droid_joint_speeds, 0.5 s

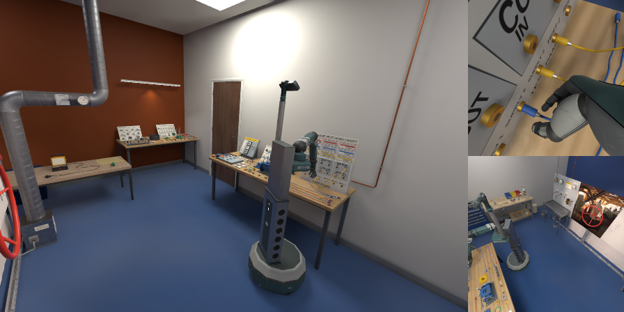R joints -39 74 79 7 116, 540 418 882, 6 75 -66, 36 -64 -68, 14, tips 15 27 124, 15 67 125, 6 43 73. Torso joints 855. Base. Camera -883 -1442 1711, 24 93 -28, 97 -23 5

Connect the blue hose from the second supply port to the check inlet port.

[0.04, -0.29, 0.47, -0.18, -0.08, 0.86, 0.000, 0.000, 0.000, -0.001, -0.002, 0.000, 0.001, 0.000, 0.002, 0.000, 0.000, 0.000, 0.000]
